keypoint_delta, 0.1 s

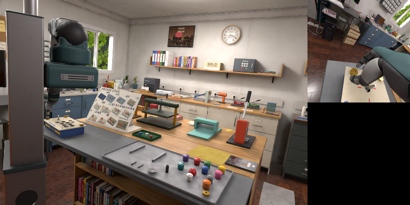R -665 367 1298, -13 99 -2, -39 -3 92, 17, tips 15 24 124, 15 70 125, 6 43 74. Base. Camera 452, 1 16 99, 100 -9 0

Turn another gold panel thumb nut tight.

R484504493539503514521502514t500497501i499503501m500500501 B500500500
